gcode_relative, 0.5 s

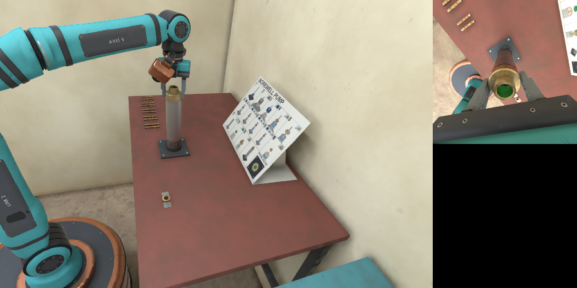R 472 333 254, 0 0 -100, 100 -3 0, 57. Camera 559 -475 624, 9 81 -58, 99 -4 11

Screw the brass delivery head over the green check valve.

G91 G1 X-0.2 Y1.0 Z-0.2 A0.0 B0.0 C-18.6 S45.9
